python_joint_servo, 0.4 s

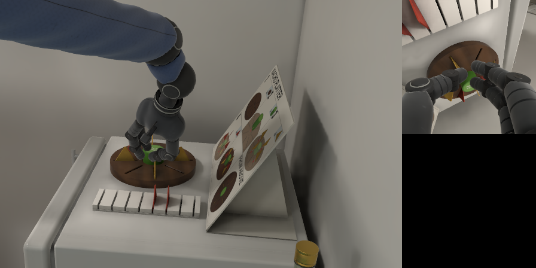R joints 115 34 -118 108 -43 37 14, 690 -6 97, -26 48 -84, -88 25 41, 4, tips 0 -14 176, 15 12 178, -15 13 178. Torso joints 586. Camera 839 -1067 607, -3 92 -39, 100 6 6
arm.servo_j([2.001, 0.591, -2.061, 1.876, -0.754, 0.643, 0.250])
arm.gripper.move(0.004)
arm.move_thumb(0.000, -0.014, 0.176)
arm.move_index(0.015, 0.012, 0.178)
arm.move_middle(-0.015, 0.013, 0.178)
torso.move(0.586)

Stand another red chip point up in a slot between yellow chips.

arm.servo_j([1.990, 0.759, -2.050, 1.930, -0.755, 0.505, 0.416])
arm.move_thumb(0.000, -0.013, 0.176)
arm.move_middle(-0.015, 0.012, 0.178)
